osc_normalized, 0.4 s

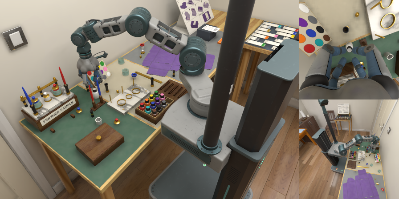R 634 181 863, -1 -1 -100, -46 89 0, 31, tips 0 -25 158, 25 0 158, 0 25 157, -25 0 158. Base. Camera -266 662 1595, 53 -53 -67, -73 -68 -3

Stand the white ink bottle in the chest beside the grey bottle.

[-0.001, 0.001, -0.110, 0.004, 0.009, 0.011, 0.62, 0.000, 0.000, 0.000, 0.000, 0.000, 0.000, 0.000, 0.000, 0.000, 0.000, 0.000, 0.000, 0.000, 0.000, 0.000]
